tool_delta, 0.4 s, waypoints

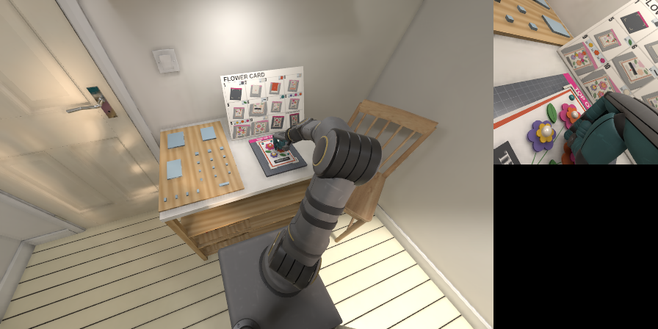R 141 548 559, -3 100 4, -56 -5 83, 0, tips 18 37 68, 14 41 105, 5 36 62. Base. Head -18 50. Camera 578, 0 77 64, 100 0 0

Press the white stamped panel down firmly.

R489497495t500501500i500500500m500500500 B500500500 E501500
